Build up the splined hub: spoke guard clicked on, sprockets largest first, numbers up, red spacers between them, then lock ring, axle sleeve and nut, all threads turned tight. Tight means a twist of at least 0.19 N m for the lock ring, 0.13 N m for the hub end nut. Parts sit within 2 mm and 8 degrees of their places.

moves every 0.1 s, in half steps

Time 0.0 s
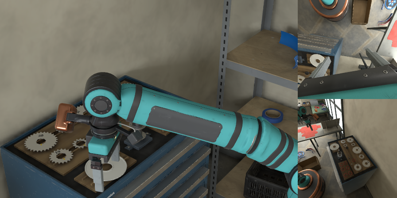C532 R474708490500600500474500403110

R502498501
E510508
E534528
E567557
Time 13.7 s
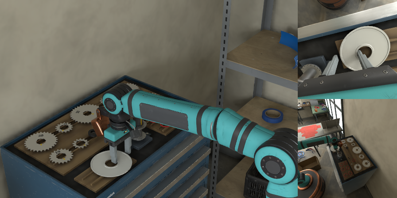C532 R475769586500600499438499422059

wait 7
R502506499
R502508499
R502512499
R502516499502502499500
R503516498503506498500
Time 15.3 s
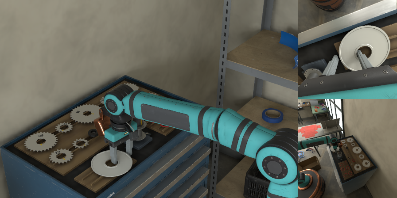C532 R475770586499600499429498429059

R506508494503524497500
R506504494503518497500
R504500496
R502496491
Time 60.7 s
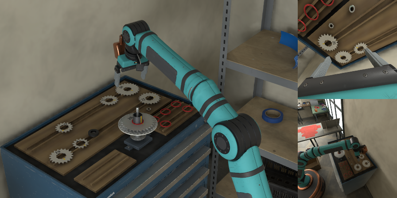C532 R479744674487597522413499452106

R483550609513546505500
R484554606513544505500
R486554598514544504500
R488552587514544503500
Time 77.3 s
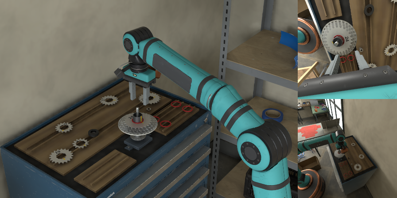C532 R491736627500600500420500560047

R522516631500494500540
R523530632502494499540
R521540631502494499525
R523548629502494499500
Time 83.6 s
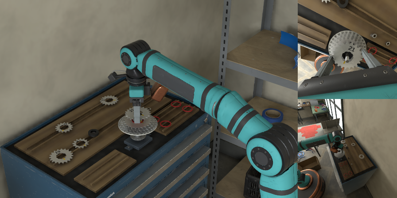C532 R489743613500600500500500600086

R500506498
R502508496
R502510496
R502512496
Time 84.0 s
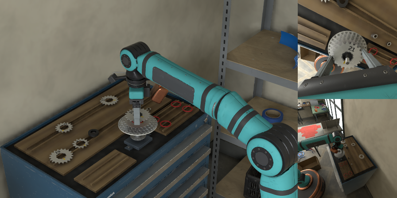C532 R489745612500600500500500600086

R502514498
R502512498
R502512498
R502510498
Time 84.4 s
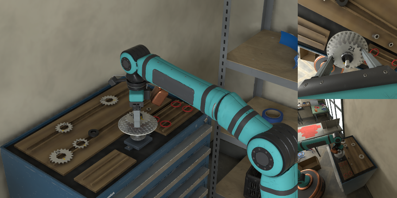C532 R489748612500600500500500600086

hold
R502502498
hold
R502498496500500500510
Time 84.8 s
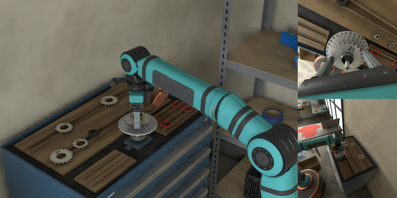C532 R489749613500600500500500600086

R502498496500500500507
hold
R500498498
hold
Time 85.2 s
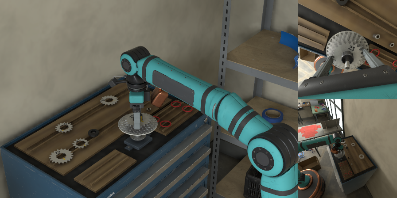C532 R489749612500600500500500600093

hold
hold
hold
R502488498
R506478500
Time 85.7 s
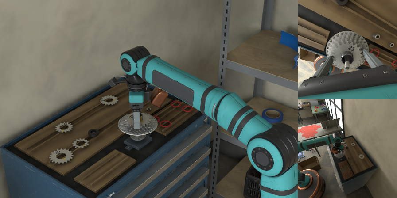C532 R489748613500600500500500600093

R520468512
R538464528
R560472550
R580486566500500500460
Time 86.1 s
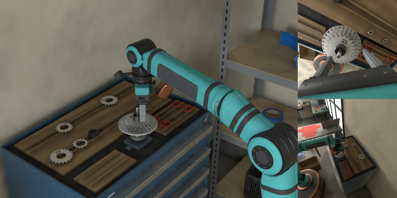C532 R493744617500600500500500600093

R592510576500500500460
R594532578500500500465
R582556568
R568572554502500500500
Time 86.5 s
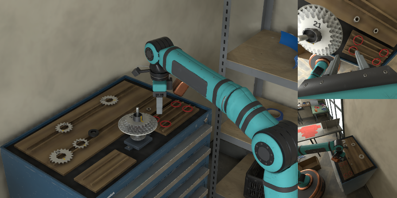C532 R508748629500600499500501600048

R546576536
R528570520
R514552508
R506536502
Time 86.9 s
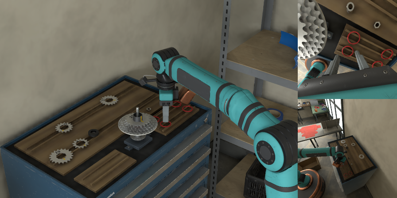C532 R514760634500600500500500600048

R504518498
hold
hold
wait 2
R500504498
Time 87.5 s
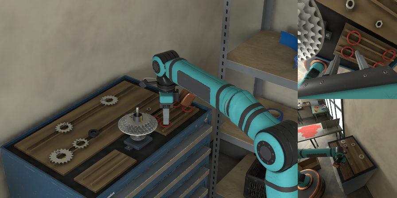C532 R514763635500600500500500600048

R500514498
R500522498
R502524498
R502518498
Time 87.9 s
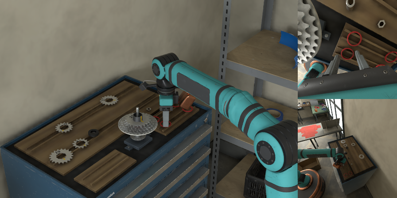C532 R514766635500600500500500600048

R502512498
R502506498
hold
hold
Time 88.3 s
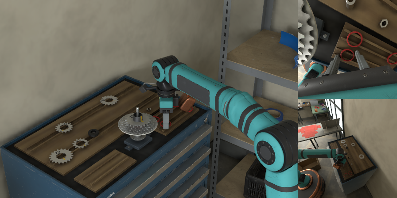C532 R514768635500600500500500600048

R500498498500500500460
R500496498500500500460
R500496498500500500460
R502496496500500500490
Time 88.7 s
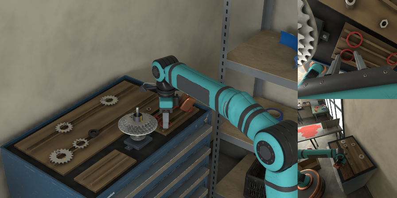C532 R514768635500600500500500600040

R502496496500500500490
R502486496500500500490
R500470496
R492442490
R482418482
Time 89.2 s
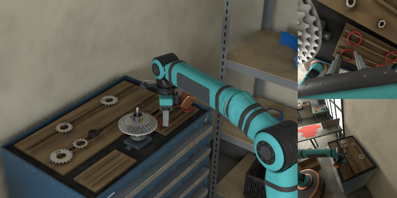C532 R514764634500600500500500600040

R466396468
R452386454
R438384440
R430390432
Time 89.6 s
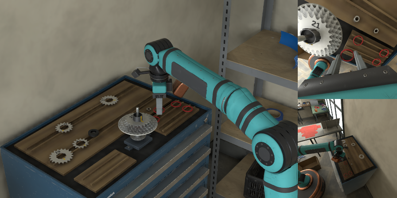C532 R507747628500600500500500600040

R424406428
R424424428
R432454436
R444484446
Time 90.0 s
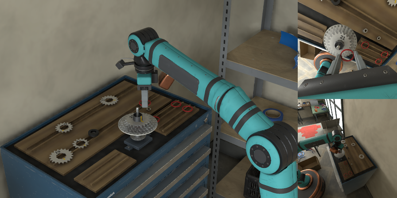C532 R494734617501600500500500600040

R464520462
R480544476
R492548488
R498538494
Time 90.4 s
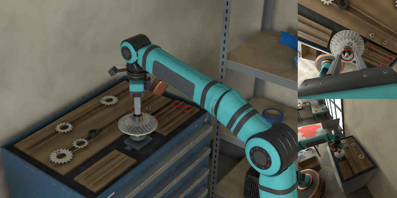C532 R489739613500600500500500600040

R500520496
hold
hold
hold
R502498498
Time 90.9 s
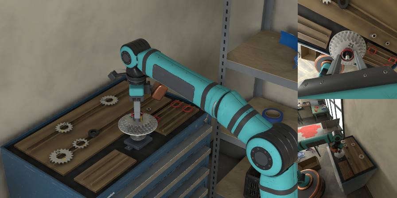C532 R489742612500600500500500600040

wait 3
R502500498
R502502498
R502506498
R502510498
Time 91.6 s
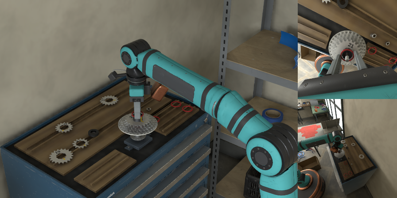C532 R489743613500600500500500600040

R502512496
R502512496
R502512496
R502512498
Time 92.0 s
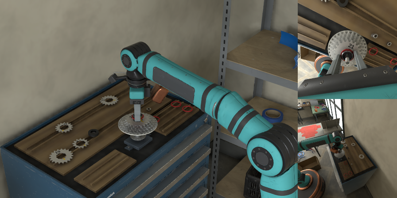C532 R489745612500600500500500600040

R502512498
R502510498
R502506498
hold
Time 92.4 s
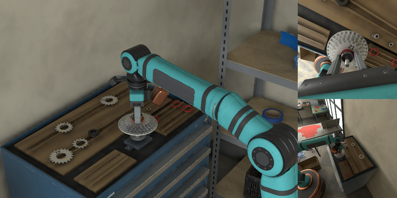C532 R489747612500600500500500600040

R502500498500500500510
R502498498500500500507
hold
hold
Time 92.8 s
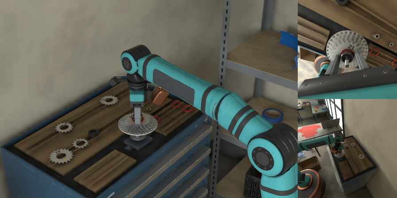C532 R489748613500600500500500600047

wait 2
R500486496
R498474496
R488458492
R472448486502498500500
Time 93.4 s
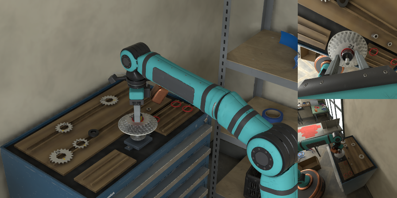C532 R488744612500600500500500600047

R442452474502494500500
R416466462500492500500
R392486453500492500500
R381506449500492500539
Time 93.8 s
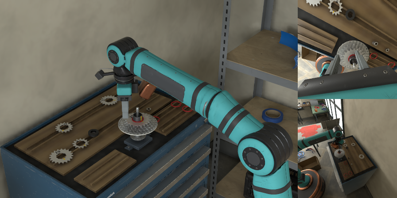C532 R479739608500600500497500600047

R378520448500492502500
R378530447500492502500
R379536447500492502500
R379542448500492502500
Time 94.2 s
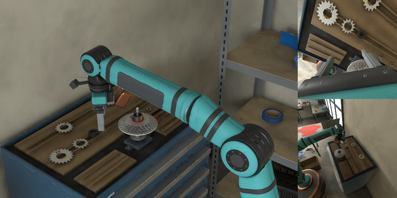C532 R456743599500600500492500600086

R382548449500490502500
R386552450500490500500
R392556453500492500500
R401556456500492502500
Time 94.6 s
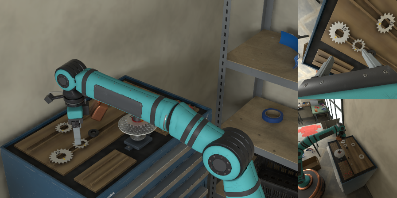C532 R436752591501600501487500599086

R418554465500492502500
R437548471500492502500
R462538482500492502500
R480528489
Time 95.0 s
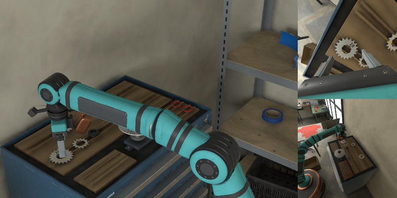C532 R425760587500600501483499599086

R495516495
R498506498500498500500
R500500498
hold
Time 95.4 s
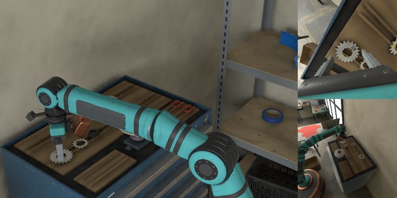C532 R423763586500600500481500598086

hold
hold
R502506498
R502516498
R500528498
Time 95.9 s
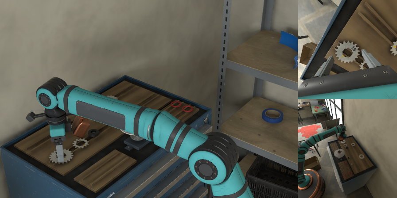C532 R423764586500600500481500598086

R500530498
R500526498
R502518498
hold
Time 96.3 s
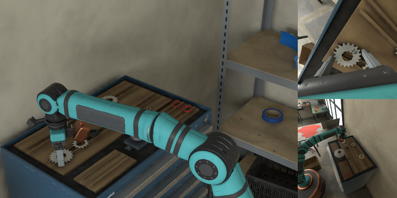C532 R423769586500600500481500598086

hold
hold
R500498498500500500460
R500498498500500500460
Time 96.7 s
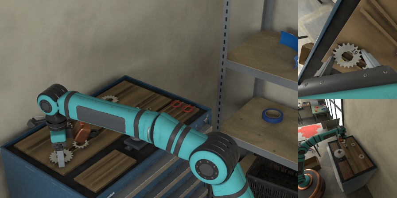C532 R423770586500600500481500598079

R500498498500500500460
R502498498500500500490
R502496498500500500490
R502486498500500500490
R504474499
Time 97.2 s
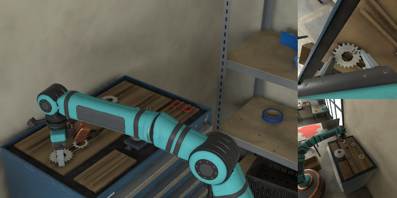C532 R423769586500600500481500598079

R518456503
R537440511500498500500
R561426522500494500500
R584420529500492500500
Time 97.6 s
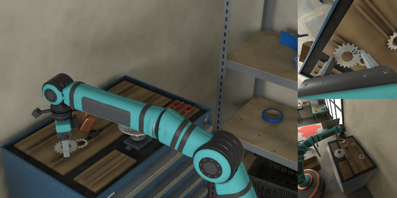C532 R430760589500600500479500598079

R599420537500490500500
R608422540500490500500
R610428540500490500500
R613432541500490500500
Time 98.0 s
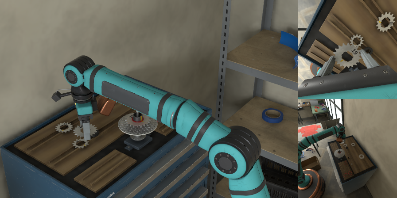C532 R447748596500600500474500596079

R615436541502490501500
R619440544502490499500
R620444544501490498500
R620450544501490498500
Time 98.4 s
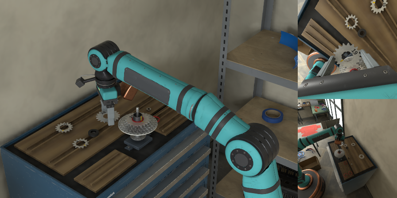C532 R464739602500600500469500595079

R618460543500490500500
R613472541500490500500
R598490536501492498500
R577508527501492498500
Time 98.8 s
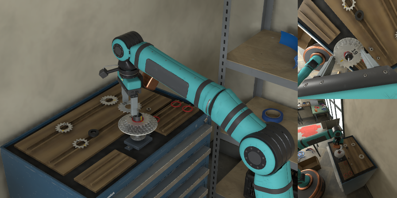C532 R482734610499600499463500593079

R552528516503490499500
R529542508502490501500
R513540501500492500500
R505530498500494500500
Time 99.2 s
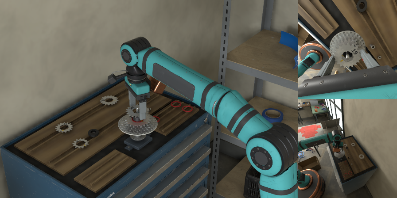C532 R489741612500600500458500591079

R501516498
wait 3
R502498496
hold
hold
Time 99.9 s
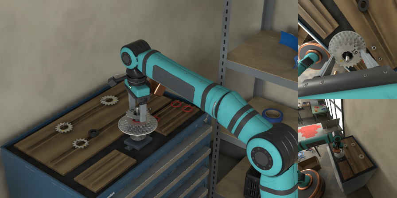C532 R489743612500600500457500590079

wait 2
R503500499500498500500
R503504499
R501508498
R501510498
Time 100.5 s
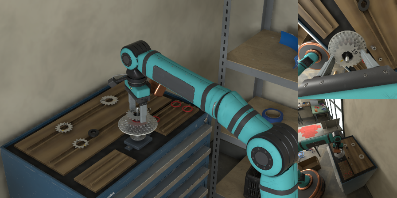C532 R489744613500600500456500590079

R502510496
R502510496
R502512496
R501510498
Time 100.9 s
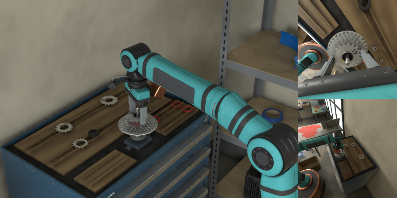C532 R489746612500600500456500590079

R501508498
hold
hold
R502498496500500500510
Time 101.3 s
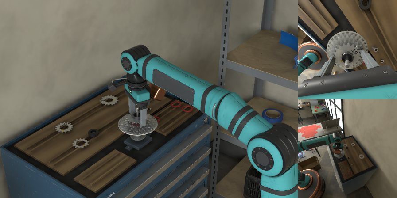C532 R489748613500600500456500590079

R502498496500500500507
hold
hold
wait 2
R503488499
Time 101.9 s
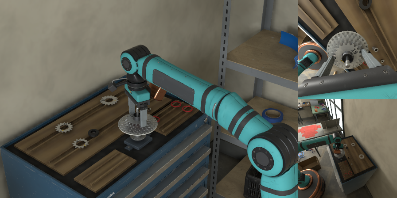C532 R489748612500600500456500590086

R504478502
R510472516502494501500
R521474535502490501500
R534486562500482500500
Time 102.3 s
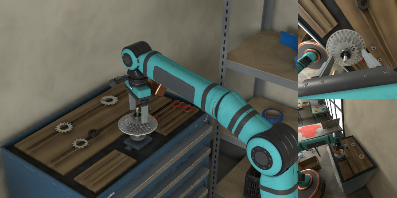C532 R490744615500600500454500589086

R544500584500476500462
R552522600500472500500
R553538602500470500500
R549554592501470498500
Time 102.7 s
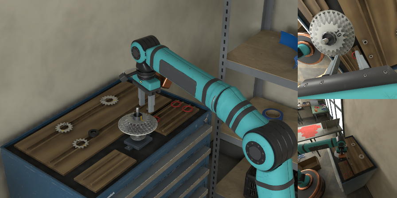C532 R498747630500600499441500581048

R543564578503470500500
R531568555503470500500
R521562534502470501500
R510548515500474500500
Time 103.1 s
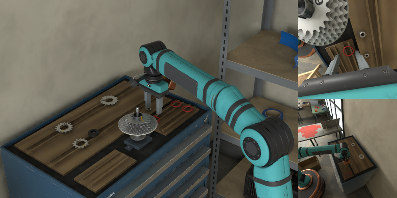C532 R503758641500600500428500570048

R506534506501480499500
R503518500
hold
R502498499501498502500
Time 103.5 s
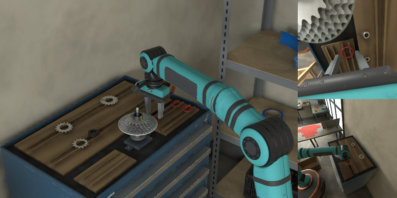C532 R504763642500600500422500563048

hold
hold
hold
R502508496
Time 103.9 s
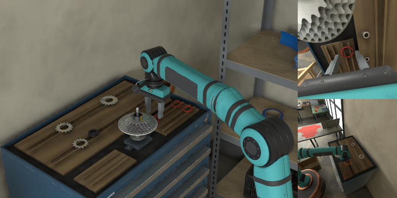C532 R504763642500600500422500563048

R502518496
R500528497
R500532497
R500528497
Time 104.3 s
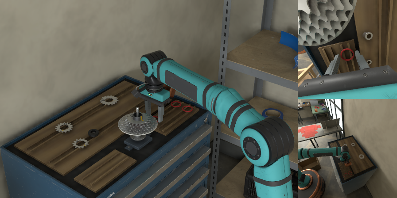C532 R503768642500600500422500563048

R500518497
hold
R502502499
hold
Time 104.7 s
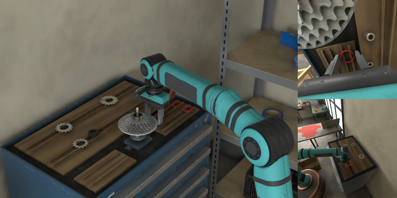C532 R503770642500600500422500563048

R503498497500500500460
R502496496500500500460
R502496496500500500460
hold
R502490499
